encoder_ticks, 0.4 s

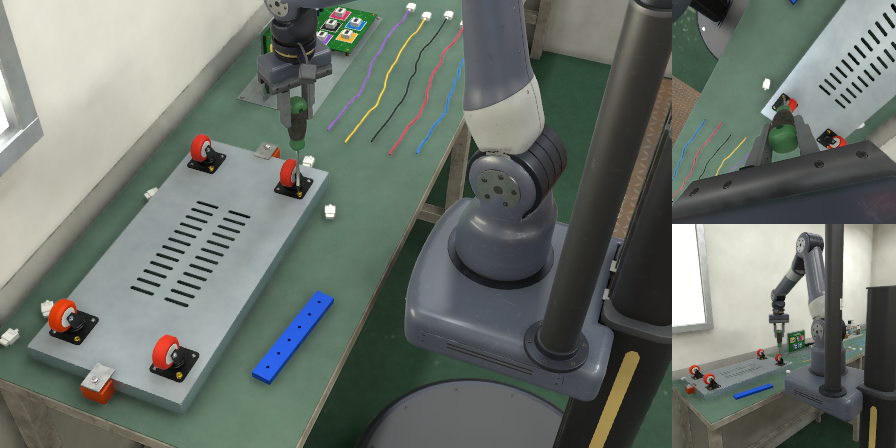R joints 11 22 98 0 59 23, 440 -73 185, 1 0 -100, 57 82 1, 31. Torso joints 582. Base. Camera -57 944 1049, 27 -66 -70, -92 -39 0
2175,2303,3164,2052,2721,2313,31,582,0,0,2048

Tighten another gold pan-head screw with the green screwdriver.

2176,2303,3163,2049,2721,1710,21,582,0,0,2048
